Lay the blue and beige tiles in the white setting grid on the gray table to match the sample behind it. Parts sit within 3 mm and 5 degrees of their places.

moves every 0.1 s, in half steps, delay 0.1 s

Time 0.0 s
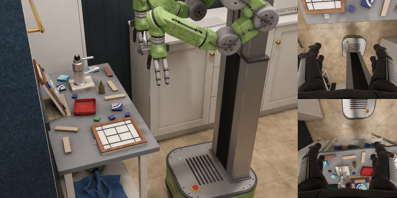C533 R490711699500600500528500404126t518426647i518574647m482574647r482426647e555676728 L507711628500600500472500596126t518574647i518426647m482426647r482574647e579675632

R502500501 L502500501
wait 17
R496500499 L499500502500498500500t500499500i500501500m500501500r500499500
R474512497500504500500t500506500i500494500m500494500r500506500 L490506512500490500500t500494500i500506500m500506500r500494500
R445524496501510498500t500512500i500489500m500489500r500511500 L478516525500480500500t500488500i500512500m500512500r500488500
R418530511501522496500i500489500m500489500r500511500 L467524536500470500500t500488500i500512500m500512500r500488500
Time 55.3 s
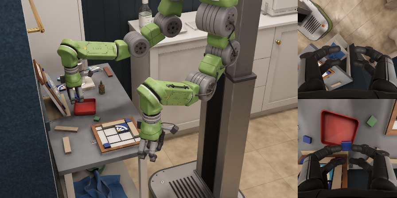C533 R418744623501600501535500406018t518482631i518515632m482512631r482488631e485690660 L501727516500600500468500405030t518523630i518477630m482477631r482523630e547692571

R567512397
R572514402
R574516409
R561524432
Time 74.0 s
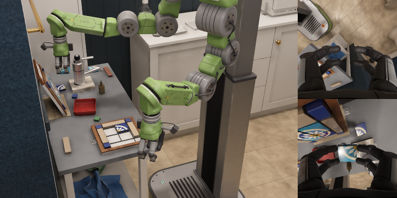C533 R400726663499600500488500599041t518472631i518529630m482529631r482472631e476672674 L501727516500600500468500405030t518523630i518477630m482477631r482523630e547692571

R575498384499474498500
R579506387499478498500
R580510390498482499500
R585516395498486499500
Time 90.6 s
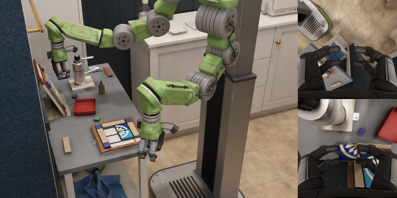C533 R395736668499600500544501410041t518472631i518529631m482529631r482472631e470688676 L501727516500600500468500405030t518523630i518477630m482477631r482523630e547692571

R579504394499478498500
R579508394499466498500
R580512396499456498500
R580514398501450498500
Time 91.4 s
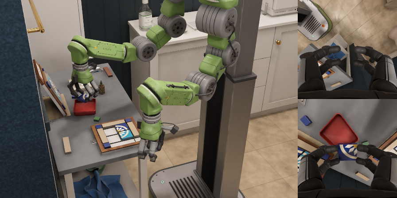C533 R428740624499600501587501450041t518472631i518529631m482529631r482472631e493697662 L501727516500600500468500405030t518523630i518477630m482477631r482523630e547692571

R573520407499436498500
R573520407498436499500
R572518404498438499500
R572520402498440499500i500487494m500488495r500511495
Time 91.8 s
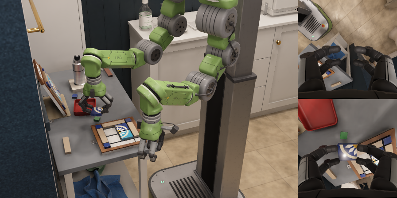C533 R444745604500600501600500496041t518472631i518529631m482529631r482472631e499698656 L501727516500600500468500405030t518523630i518477630m482477631r482523630e547692571

R571522400498444499500i500487495
R566520402498454499500
R551516417498472499500
R536512440
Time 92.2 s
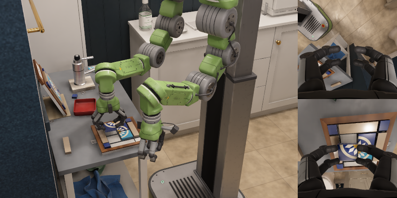C533 R459749582500600501594500533041t518472631i518529631m482529631r482472631e501698647 L501727516500600500468500405030t518523630i518477630m482477631r482523630e547692571

R519506470
R507500492
R499498502498500499500
R499498504
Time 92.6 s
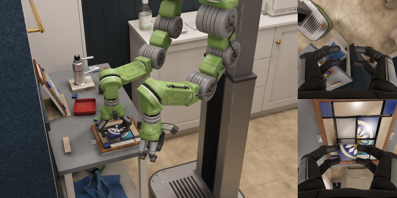C533 R462751576500600501594500535041t518472631i518529631m482529631r482472631e502697642 L501727516500600500468500405030t518523630i518477630m482477631r482523630e547692571

R499502504
R497512503
R497522503
R499522504
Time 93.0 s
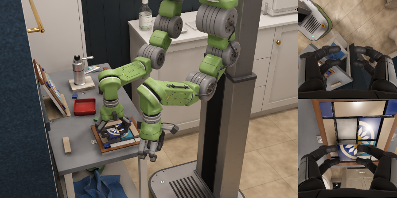C533 R462753576500600500594500535041t518472631i518529631m482529631r482472631e502697642 L501727516500600500468500405030t518523630i518477630m482477631r482523630e547692571

R499514504
R499508502
R501506502
hold
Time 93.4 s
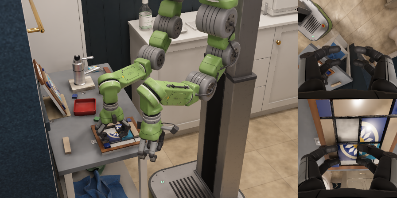C533 R461756576500600500594500535041t518472631i518529631m482529631r482472631e502698642 L501727516500600500468500405030t518523630i518477630m482477631r482523630e547692571

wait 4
R499500504
hold
hold
Rt500507497i500490496m500490497r500508497
R501502504t500502499i500496499m500497499r500503499
Rt500499500i500501500m500501500r500499500
Rt500498500
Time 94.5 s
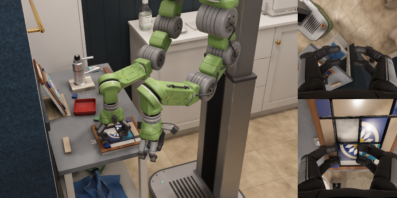C533 R461757576500600500594500535041t518472631i518529631m482529631r482473631e502698642 L501727516500600500468500405030t518523630i518477630m482477631r482523630e547692571

Rt500497500i500503500m500503500r500497500
Rt500496500i500503500m500503500r500496500
Ri500504500m500504501
Rt500497500i500504500
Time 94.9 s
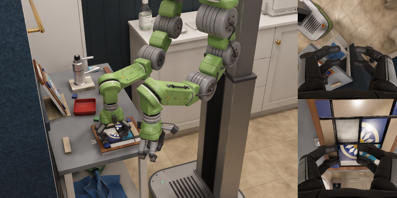C533 R461757577500600500594500535045t518470631i518530631m482531631r482471630e502698642 L501727516500600500468500405030t518523630i518477630m482477631r482523630e547692571

Rt500498501i500503501m500503502
Rr500498500
Rt500500501i500502501r500499500
Ri500502501m500503501
R501500502m500503501
R503490503
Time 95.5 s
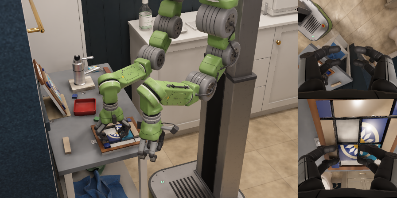C533 R461756577500600500594500535050t518467631i518533631m482533632r482468630e502698642 L501727516500600500468500405030t518523630i518477630m482477631r482523630e547692571

R503474505i500501501
R495460524t500500499i500499499m500499499
R485454550i500498499m500498498
R474456582498502499500m500497498
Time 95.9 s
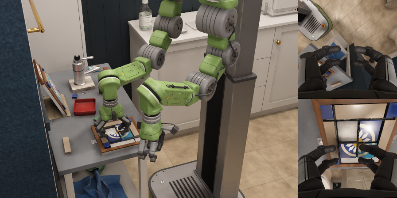C533 R461752578500600500594500535051t518467632i518535632m482535632r482468630e502698643 L501727516500600501468501405030t518523630i518477630m482477631r482523630e547692571

R463456606i500498499
R457458619m500499500
R457458621500500500500
R457458619499502502500
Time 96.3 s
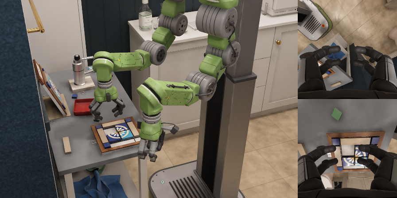C533 R453742599500600498594501534049t518467631i518532631m482532630r482468630e503698656 L501727516500600501468501405030t518523630i518477630m482477631r482523630e547692571

R460456617
R461456620
R462458622
R464458623e508456536 Le500502500
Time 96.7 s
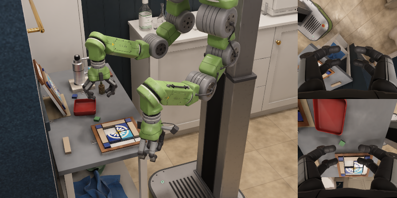C533 R444733623499600497594502533049t518467631i518532630m482532631r482468630e506695666 L501727516500600501468501405030t518523630i518477630m482477631r482523630e547692571

R467460622502500501500
R470460625
R474464626503500503500
R476464626
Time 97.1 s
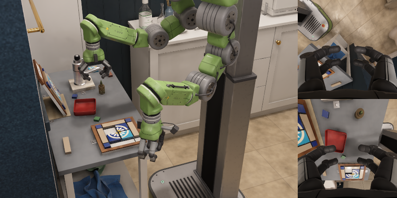C533 R437725649499600497594502533049t518467631i518532630m482532631r482468630e507687673 L501727516500600501468501405030t518523630i518477630m482477631r482523630e547692571

R480468627
R485474631e485486525
R489480632e482494526
R489494632e479494529
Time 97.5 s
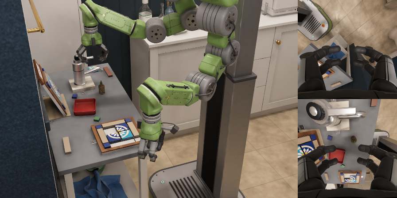C533 R432718676497600497594503533049t518467631i518532630m482532631r482468630e506682679 L501727516500600500468500405030t518523630i518477630m482477631r482523630e547692571

R489508632502498499500
R487528630
R485544623504498499500
R480564611504496499500
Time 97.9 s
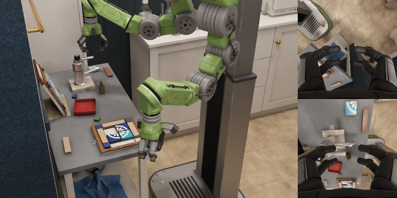C533 R429720703498600498594502534049t518467631i518532630m482532631r482468630e500681686 L501727516500600500468500405030t518523630i518477630m482477631r482523630e547692571

R477582600
R478598583502498499500
R480606567
R488594542
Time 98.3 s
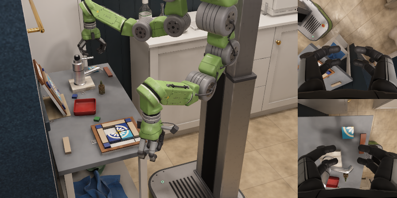C533 R424736724501600499593500536049t518467631i518532630m482532631r482468630e493687694 L501727516500600500468500405030t518523630i518477630m482477631r482523630e547692571

R496572522503500503500
R500542506
hold
hold
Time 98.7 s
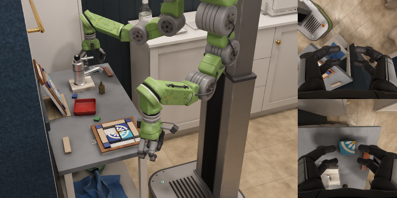C533 R422752731501600499593500536049t518467631i518532630m482532631r482468630e491693696 L501727516500600500468500405030t518523630i518477630m482477631r482523630e547692571

hold
hold
hold
hold
hold
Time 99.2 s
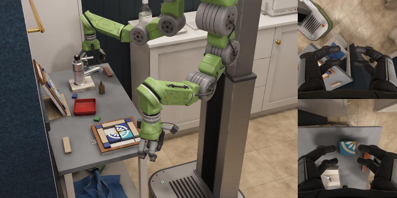C533 R422753730500600500593500536049t518467631i518532630m482532631r482468630e491693696 L501727516500600500468500405030t518523630i518477630m482477631r482523630e547692571

hold
R503520497
R504540495
R503536497
R502522499
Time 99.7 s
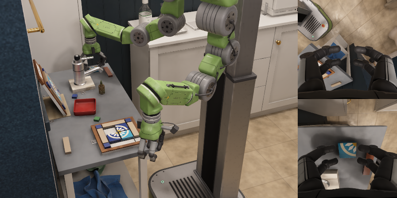C533 R422758730500600500593500536049t518467631i518532630m482532631r482468630e491694696 L501727516500600500468500405030t518523630i518477630m482477631r482523630e547692571

R502510499
hold
hold
hold
R502500501t500503500i500497500m500497500r500503500
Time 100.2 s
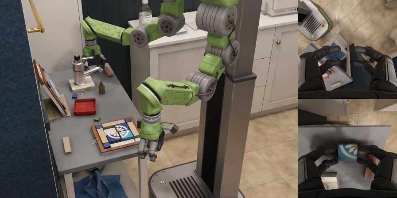C533 R422760730500600500593500536049t518467631i518532630m482532631r482468630e492695695 L501727516500600500468500405030t518523630i518477630m482477631r482523630e547692571

Rt500505500i500495500m500495500r500505500
R502500501m500495500
Rt500504500i500496500m500496500r500504500
Rt500503499i500497499m500497499r500503499
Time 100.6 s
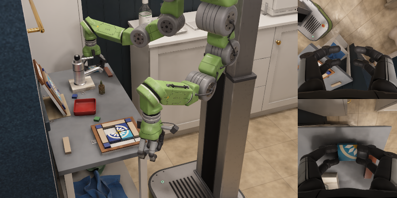C533 R422760730500600500593500536041t518471631i518529630m482529631r482472630e492695695 L501727516500600500468500405030t518523630i518477630m482477631r482523630e547692571

Rt500505498i500495498m500495498r500505498
hold
R502498501i500494498m500494498
R502488501t500505498i500493498m500493498r500506498
R502474499
R501448496t500506497i500491497m500491497r500508497
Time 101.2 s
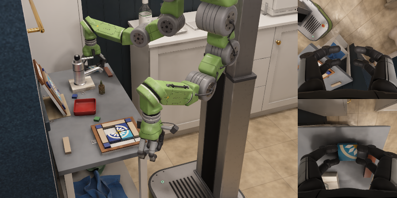C533 R422759730500600500593500536041t518472631i518529630m482529631r482472630e492695695 L501727516500600500468500405030t518523630i518477630m482477631r482523630e547692571

R502426492
R504400478t500508497i500489496m500489496r500509496
R509386463500504500500i500488496r500510496
R510384445502514501500t500509497i500487495m500488495r500511496
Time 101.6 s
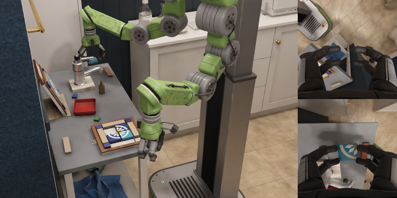C533 R423742727499600500593501536041t518472631i518529631m482529631r482472630e492691694 L501727516500600500468500405030t518523630i518477630m482477631r482523630e547692571

R510392428499524502500t500509496m500487495r500512495
R514408410499534502500t500510496i500486494m500486494r500513495
R515426398499542502500i500485494m500485494r500514495
R518450387498550501500
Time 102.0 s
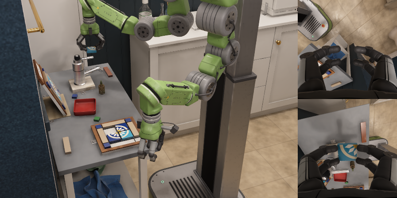C533 R425721710497600502599503517041t518472631i518529631m482529631r482472630e496684689 L501727516500600500468500405030t518523630i518477630m482477631r482523630e547692571

R520470381498554501500
R521492377496558501500e527504466
R523508378496560501500e527510470
R527520379496560501500e525516472
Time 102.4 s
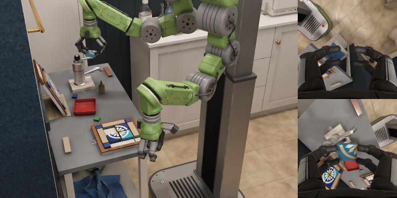C533 R429716685496600502597504476041t518472631i518529631m482529631r482472630e502683681 L501727516500600500468500405030t518523630i518477630m482477631r482523630e546692571

R526528381496558501500i500486495m500486495r500513495e522516475
R528534381496556499500e517514478
R530536382496556499500e512512479
R532538382496554499500e508510479
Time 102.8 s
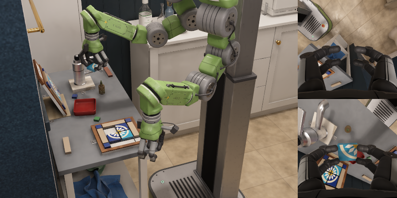C533 R435722660496600502579504439041t518472631i518529631m482529631r482472630e507686676 L501727516500600500468500405030t518523630i518477630m482477631r482523630e546692571

R532538382496550499500e503514476 Le500498500
R533536380496546499500
R535532381496542499500
R537530380496536499500
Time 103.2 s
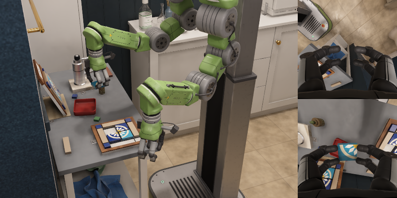C533 R442730634498600503552503415041t518472631i518529631m482529631r482472630e507690670 L501727516500600500468500405030t518523630i518477630m482477631r482523630e547692571

R538530378496528499500
R540532378496518499500
R540534383497510497500
R541546387
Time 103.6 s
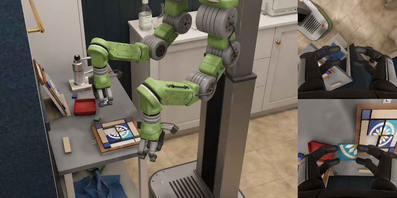C533 R450737609499600502536502407041t518472631i518529631m482529631r482472630e504695660 L501727516500600500468500405030t518523630i518477630m482477631r482523630e547692571

R538556397496502499500
R529558427496500501500e501512469
R519550458
R509532484496500501500
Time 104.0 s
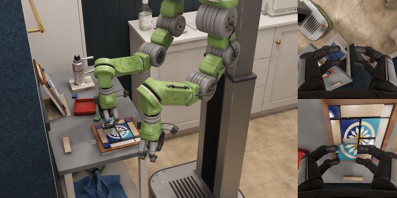C533 R457748590500600502535502406041t518472631i518529631m482529631r482472630e502698650 L501727516500600500468500405030t518523630i518477630m482477631r482523630e547692571

R503512497
hold
hold
R501512504
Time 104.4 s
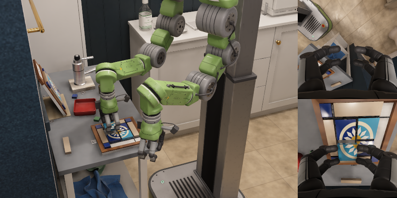C533 R457751588500600500535500406041t518472631i518529631m482529631r482472630e503699650 L501727516500600500468500405030t518523630i518477630m482477631r482523630e547692571

R501524504498500499500
R501522504
R499512502
R499508502
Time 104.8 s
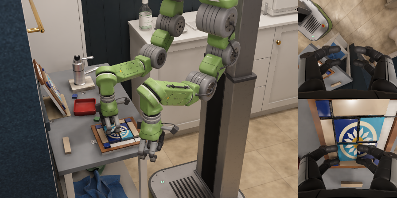C533 R457755589500600500535500406041t518472631i518529631m482529631r482472630e503701650 L501727516500600500468500405030t518523630i518477630m482477631r482523630e547692571

R501506502
hold
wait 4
R501498504
hold
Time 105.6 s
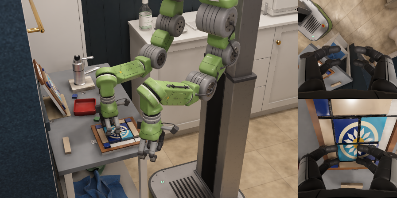C533 R457757589500600500535500406041t518472631i518529631m482529631r482472630e503701650 L501727516500600500468500405030t518523630i518477630m482477631r482523630e547692571

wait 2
Rt500505498i500493498m500493498r500506498
R501500502t500500499i500499500m500499500r500501500
Rt500499500i500501500m500501500r500499500
Rt500498500i500502500m500502500r500498500
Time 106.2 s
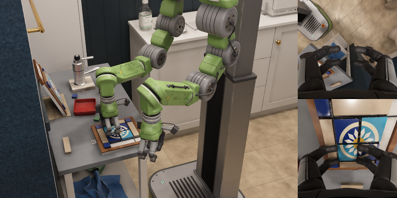C533 R457757589500600500535500406041t518472631i518529631m482529631r482472630e503701651 L501727516500600500468500405030t518523630i518477630m482477631r482523630e547692571

Rt500497500i500503500m500503500r500497500
Rt500497500i500503500m500503500r500497500
Rt500497500m500503500
hold
